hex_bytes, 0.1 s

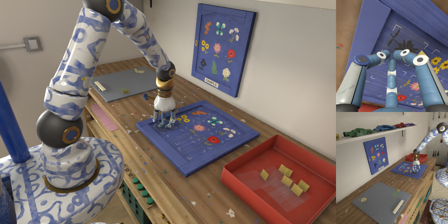R 1 550 771, 0 100 1, 82 -1 57, 8, tips 0 -12 147, 10 6 147, -10 6 146. Base. Camera 593, 2 53 85, 100 -3 0

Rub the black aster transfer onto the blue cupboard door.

83A89A7B2800800800D61800800800800800800800800800800800800
